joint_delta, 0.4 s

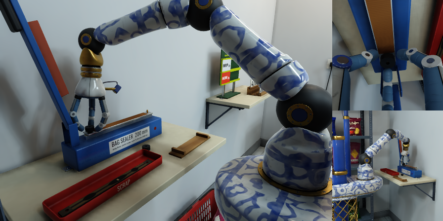R joints 1 43 34 72 -16 67 -112, 582 222 959, -1 16 -99, -79 60 10, 37, tips 0 -26 146, 23 13 146, -22 13 146. Torso joints 491. Base. Camera -2 558 1194, 61 -74 -29, -77 -64 -1

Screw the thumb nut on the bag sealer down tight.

R500498499502501498506478t500509499i490495498m507496498 B500500500
